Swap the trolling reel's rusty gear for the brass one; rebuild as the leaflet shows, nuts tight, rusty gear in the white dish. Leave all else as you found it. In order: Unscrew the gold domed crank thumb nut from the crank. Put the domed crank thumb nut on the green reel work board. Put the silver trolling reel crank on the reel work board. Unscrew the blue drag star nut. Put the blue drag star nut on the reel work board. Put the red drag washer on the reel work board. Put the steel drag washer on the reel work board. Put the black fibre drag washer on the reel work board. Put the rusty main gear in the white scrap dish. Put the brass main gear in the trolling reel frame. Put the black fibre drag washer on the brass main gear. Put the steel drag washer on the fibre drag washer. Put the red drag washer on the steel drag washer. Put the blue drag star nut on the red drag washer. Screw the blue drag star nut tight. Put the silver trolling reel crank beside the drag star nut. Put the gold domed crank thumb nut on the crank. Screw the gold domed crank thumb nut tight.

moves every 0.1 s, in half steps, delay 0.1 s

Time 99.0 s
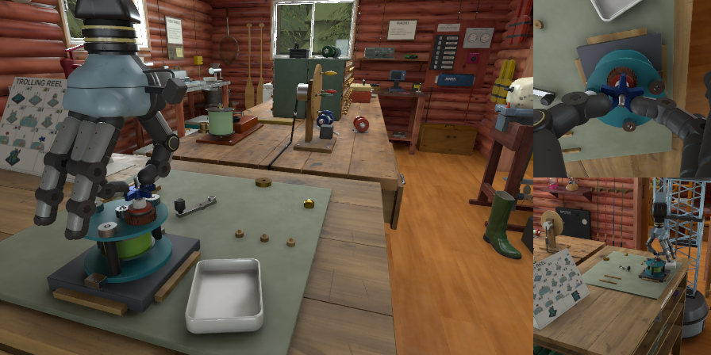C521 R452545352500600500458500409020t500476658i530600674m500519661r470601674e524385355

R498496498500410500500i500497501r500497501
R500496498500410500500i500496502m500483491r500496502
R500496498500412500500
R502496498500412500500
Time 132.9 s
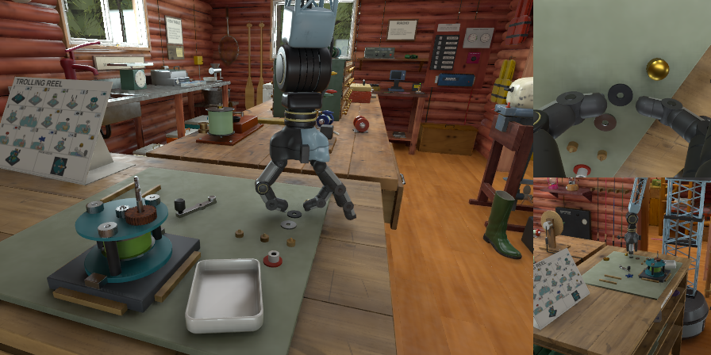C521 R515574400500600500600500507032t500470658i530609669m500526660r470608669e529393370

R498406498i500510492r500509493e510416475
R495396495r500505496e509410465
R491398491r500503497e505416450
R473408478500496498500i500501499e497430435
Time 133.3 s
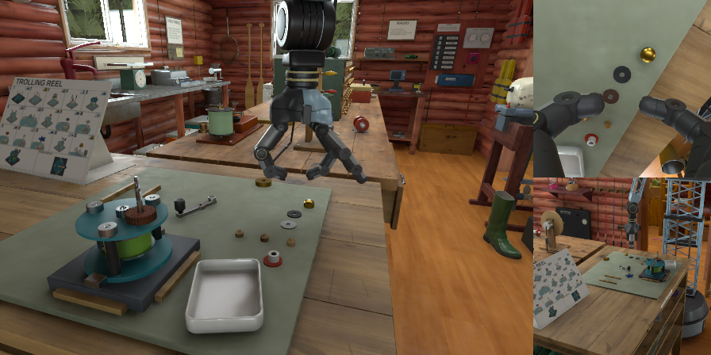C521 R514555400500600500600500507038t500468658i530623658m500529660r470623658e531376365

R453424463500490498500i500501499r500501499e489448422
R433448448500486498500
R423470441500486498500
R418486436500486500500
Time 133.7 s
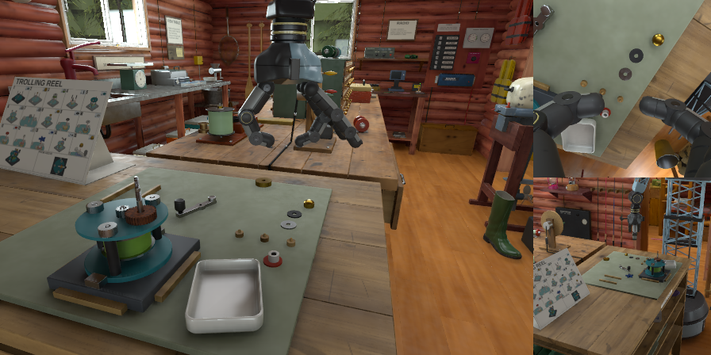C521 R505538393500600500599500513038t500468658i530624657m500529660r470625657e530364351

R418492434500486500500
R416494434500484500500
R416494436500484500500
R416496436500484500500
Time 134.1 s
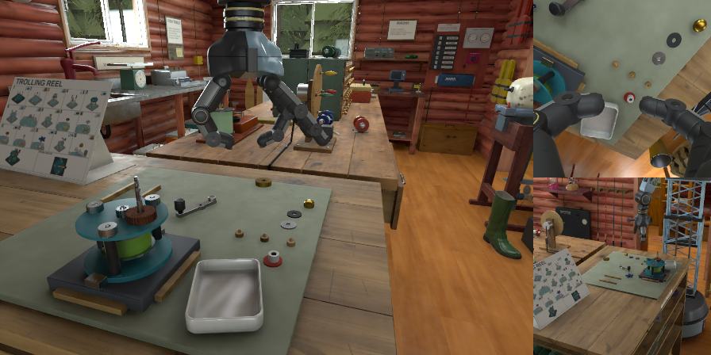C521 R490536381500600500598500522038t500468658i530624657m500529660r470625657e524366334

R418496436500486500500
R418494436500486500500
R418496434500484502500
R420496438500484502500
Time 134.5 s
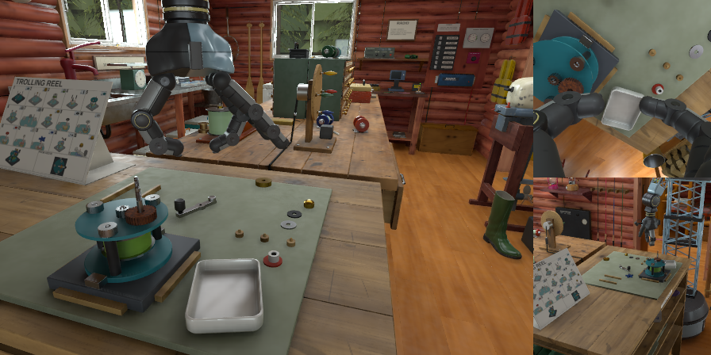C521 R470535365501600500594499534038t500468658i530624657m500529660r470625657e521372320

R427500445500486502500
R451520461
R475540478500496500500
R491556493
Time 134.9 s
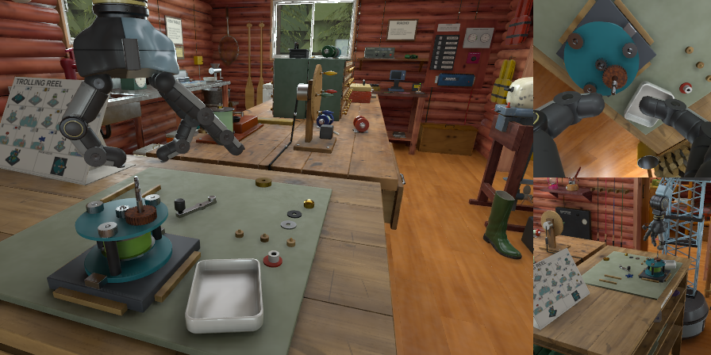C521 R455536354500600500590499543038t500468658i530624657m500529660r470625657e518379312

R496558499
R502548502
R502532500
R502516500500500502500
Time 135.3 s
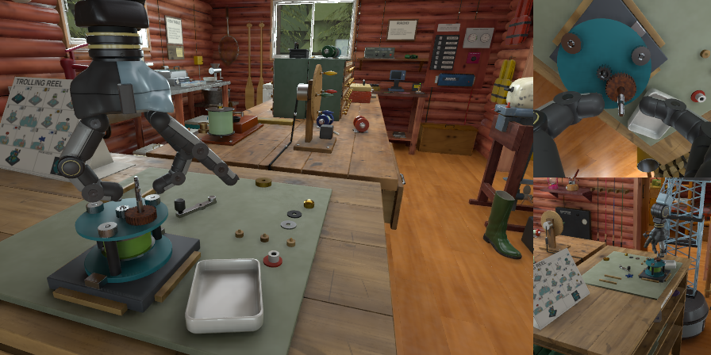C521 R454546353501600500590499544038t500468658i530624657m500529660r470625657e516389313

hold
hold
hold
hold
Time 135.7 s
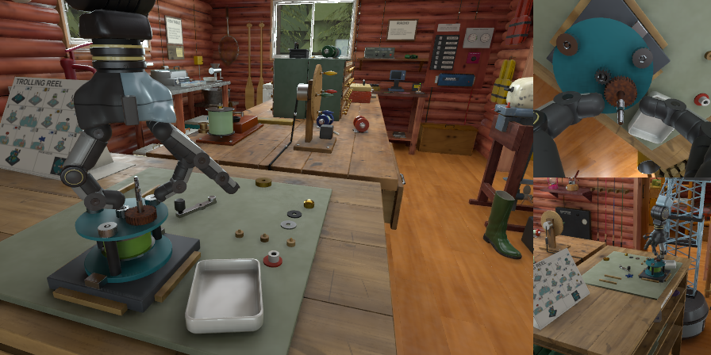C521 R454549353500600500590500544038t500468658i530624657m500529660r470625657e516390313

R500508500
R500514500
R500518502
R498516502
R500510500
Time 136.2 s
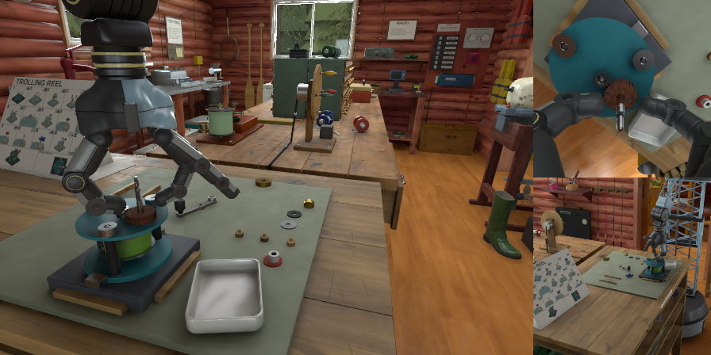C521 R454552353500600500590500544038t500468658i530624657m500529660r470625657e515392314

hold
hold
Rt500502500m500498500
Rt500505500m500495500
Rt500505500m500495500
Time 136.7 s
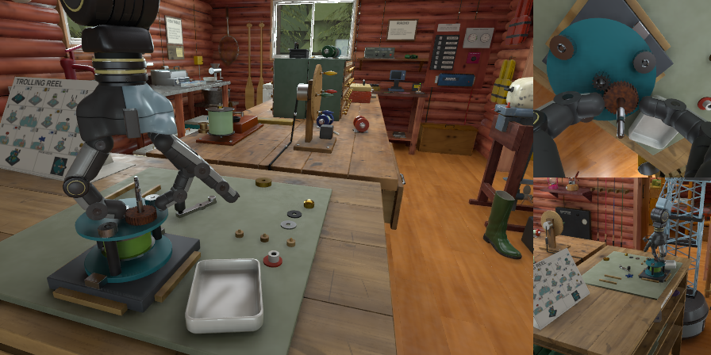C521 R454553353500600500590500544037t500469658i530624657m500529660r470625657e515393314

Rt500504500m500495500
Rt500499500m500495500
Rt500499499m500499499
Rt500506496i500497503m500489494r500496503
Rt500514493i500493506m500479488r500493506
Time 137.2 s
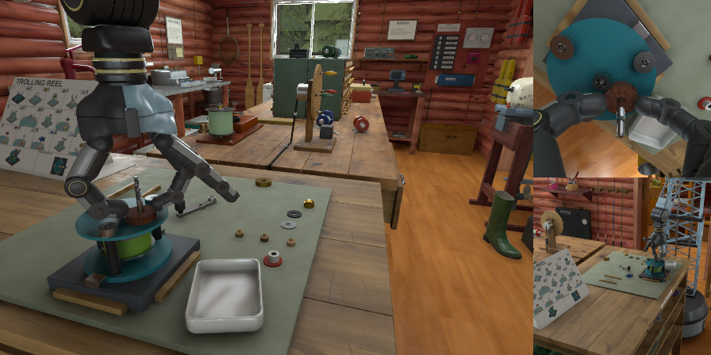C521 R454553353500600500590500544030t500471659i530624657m500524661r470625657e515393314

Rt500519491m500472484r500493506
R500500500i500492506r500492506
Rt500520490i500492506m500471483r500492506
Ri500492506r500492506
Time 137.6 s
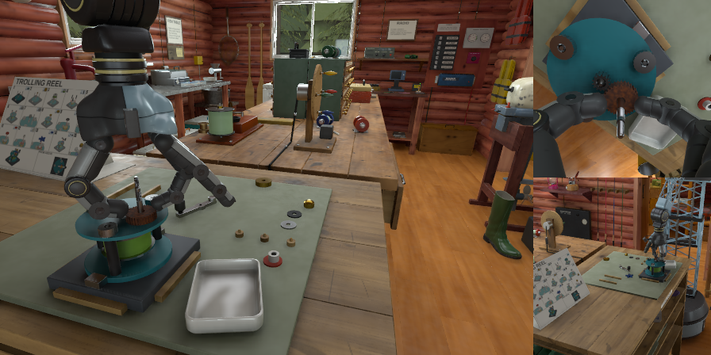C521 R454553353500600500590500544029t500471658i530617663m500524660r470617663e515393314

Ri500492505m500470482r500492505
Ri500492505r500492505
Ri500492505r500492505
Ri500492505r500492505
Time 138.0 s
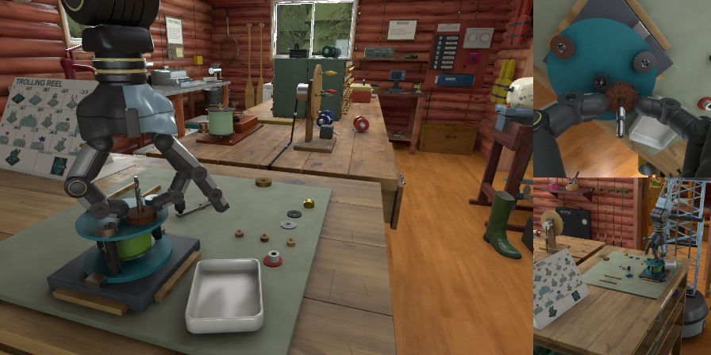C521 R454553353500600500590500544029t500472659i530607670m500524661r470607670e515393314

R500500500i500493504r500492504
R500498500
R500496500
R500492500i500498501r500497501
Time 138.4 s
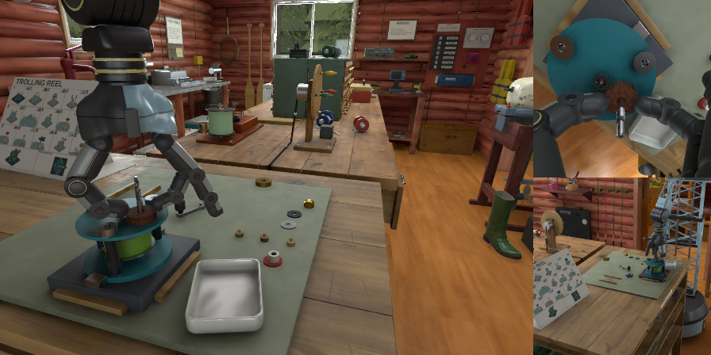C521 R454553353500600500590500544029t500472659i530599675m500524661r470597675e515393314

R500486500
R500482500
R500478500
R500478500
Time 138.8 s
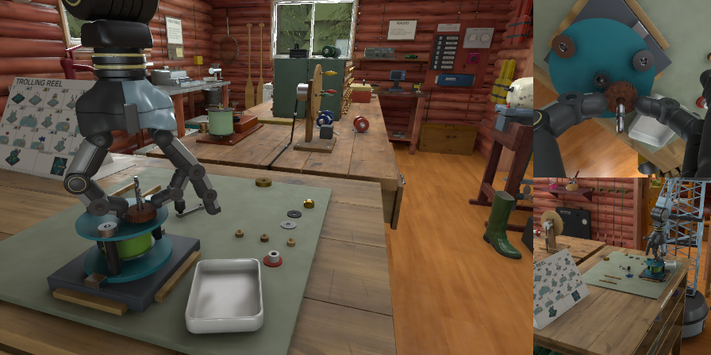C521 R454551353500600500590500544028t500471660i530598675m500523661r470595676e515392314

R500474500
R500476500
hold
hold
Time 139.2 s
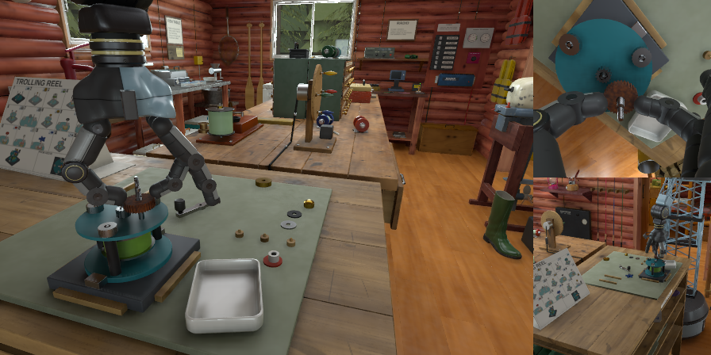C521 R454548353500600500590500544028t500472660i530598676m500523661r470595676e516389313

hold
R500482500
R500470500
R500456500
R500450500
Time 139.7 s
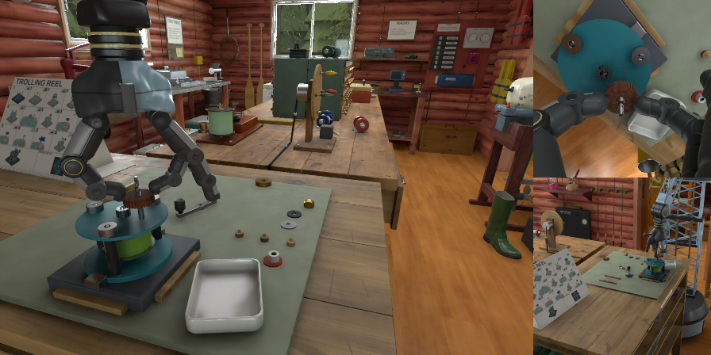C521 R454546353500600500590500544028t500472660i530598676m500523661r470595676e516387313

R500446500
R502448500500496500500
R509456495500474500500
R516470490500450500500
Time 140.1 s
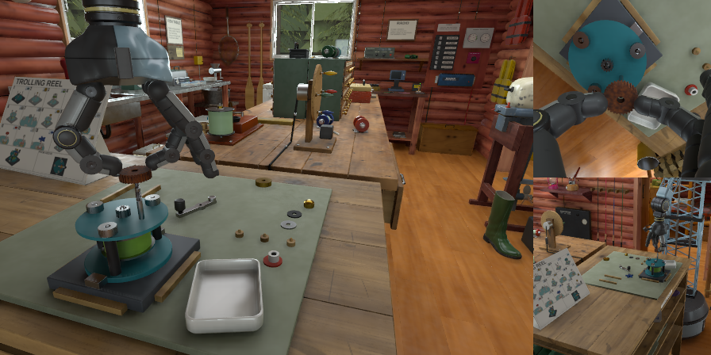C521 R454536353500600500590500544028t500472660i530598676m500524661r470595676e518379312

R522494489500434498500
R522504487500424498500
R524506487498420498500
R524502485498420500500
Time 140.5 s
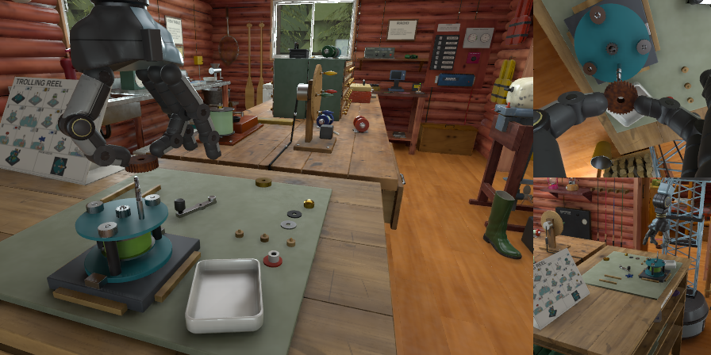C521 R458533351500600501561499579028t500472660i530598676m500524661r470595676e520372316

R526502487498422500500
R524502485500422500500
R522500485500420500500
R524502485500420500500
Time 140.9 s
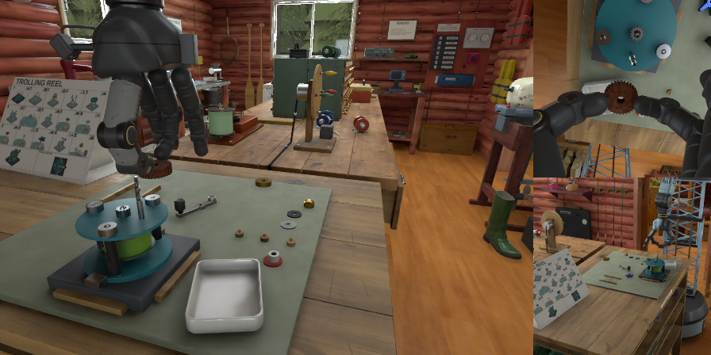C521 R463533348500600500507500600028t500472660i530598676m500524661r470595676e522368323

R524502487498422500500
R524502487498422498500
R522500487500420500500
R524502485500420500500
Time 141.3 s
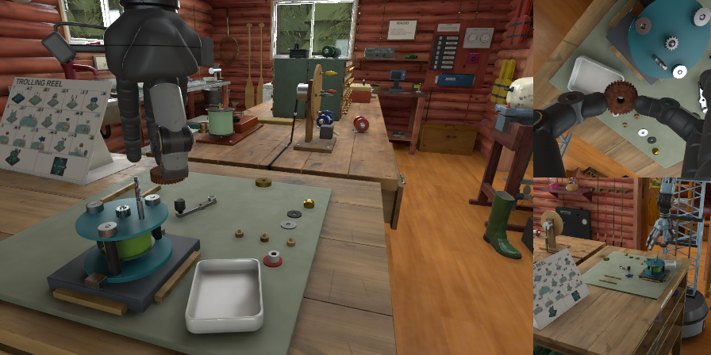C521 R467534345500600500456500590028t500472660i530598676m500524661r470595676e524365330

R524502487500422500500
R524502487498422498500
R522502487498420498500e511496538
R522502487500420500500e509498536
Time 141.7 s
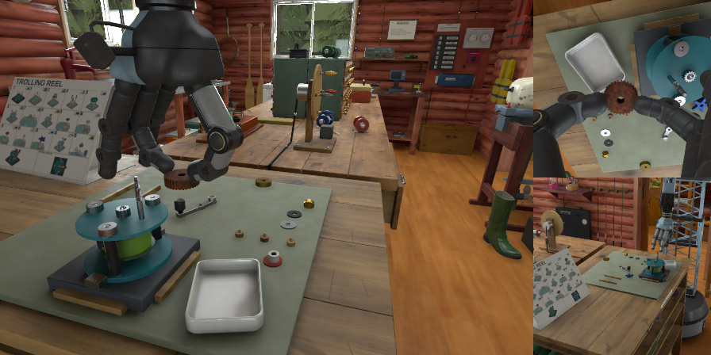C521 R472534342500600500414500550028t500472660i530598676m500524661r470595676e526363336

R524502487500422500500
R524502485500422500500
R524502487500422500500
R524504485500420500500
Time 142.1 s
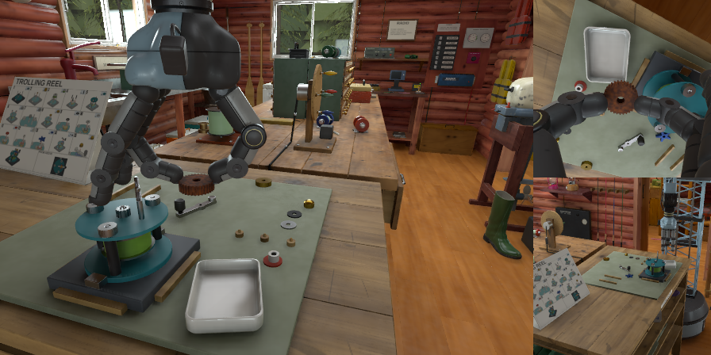C521 R478535339500600500401500486028t500472660i530598676m500524661r470595676e528362343

R522514485500420500500
R522528487500424498500
R518558490500438498500
R513584494500456500500
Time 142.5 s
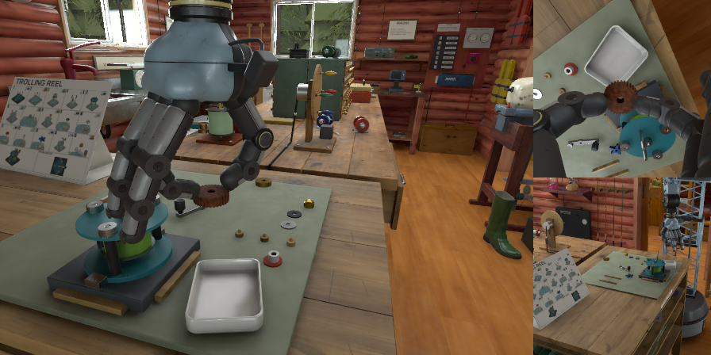C521 R482537336500600500421500438028t500472660i530598676m500524661r470595676e529364347

R507598495500478500500
R503590496
R502568500500500500500
R500542500
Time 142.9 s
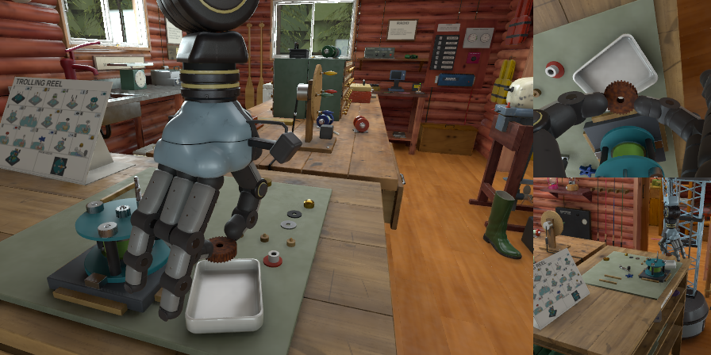C521 R485557334501600500441500419028t500472660i530598676m500524661r470595676e523380347

R500518500500500502500
hold
hold
hold
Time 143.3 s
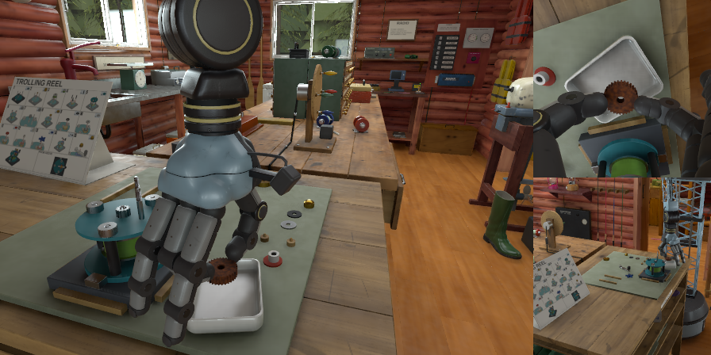C521 R484563334500600500441500419028t500472660i530598676m500524661r470595676e521385346

hold
hold
R502508502t500517490i500499500m500475486r500499501
R503516505500498500500t500513492i500498501m500480490r500498501
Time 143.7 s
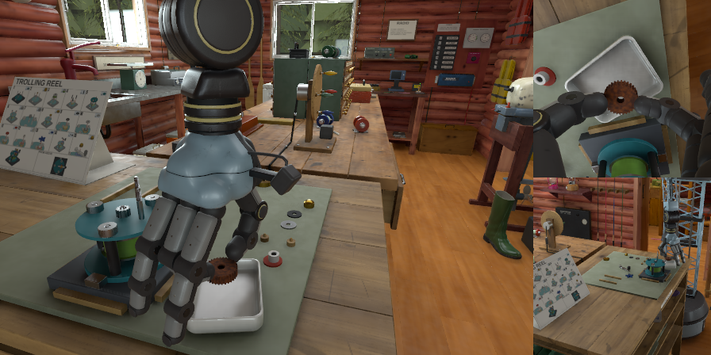C521 R484563334500600500441500419028t500472660i530598676m500524661r470595676e521385346

R503524506t500510494m500485493
R503528506t500508495i500498501m500488494
R503526505t500507496i500499500m500490495
R502520500t500506496m500491495r500501500
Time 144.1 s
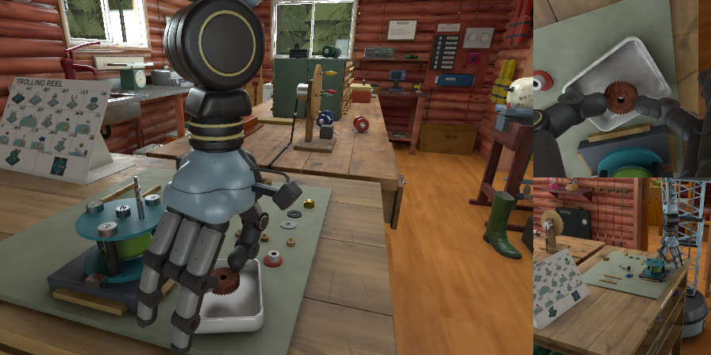C521 R485569336500600500442500419029t500472659i530595677m500524662r470593677e521389346

R500518500t500505497m500492496
R500518500t500504497i500499500m500493496
R500516500t500504498i500500499r500501499
R500514500i500502499r500502498
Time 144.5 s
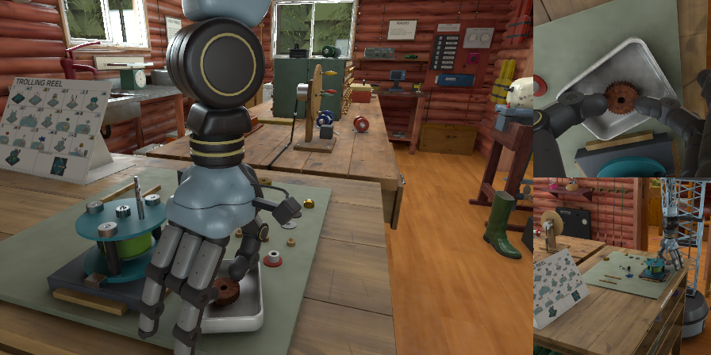C521 R485573336500600500442500419029t500472658i530594676m500524661r470594677e520393346

Rt500503498i500504498m500494497r500504498
Ri500505498r500505498
Ri500505498r500505498
Ri500505498r500504498
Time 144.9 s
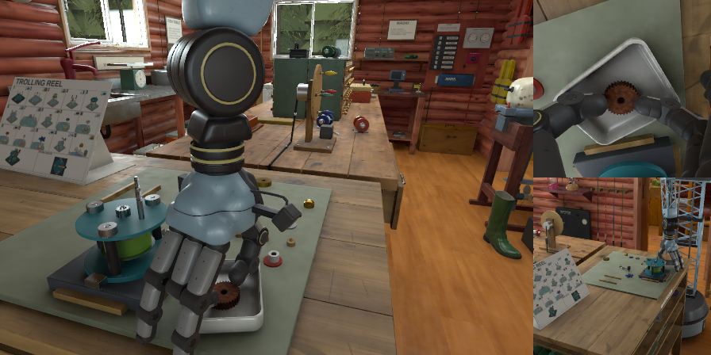C521 R485574336500600500442500419029t500472658i530598674m500524661r470599674e519395346

R500500498t500502499i500502499m500496498
Rt500501500i500498501m500499500r500499500
Rt500499500i500497501m500501500r500498501
hold
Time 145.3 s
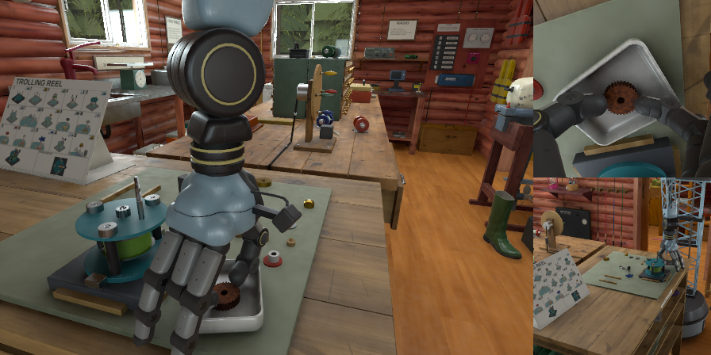C521 R485574335500600500442500419029t500471658i530600674m500524661r470600674e519395345

Rt500498500m500502500
Rt500496500i500512494m500505500r500511494
Rt500495500i500519489m500506499r500518489
Rt500497500i500518488r500518488
Rt500499500i500512491r500514490
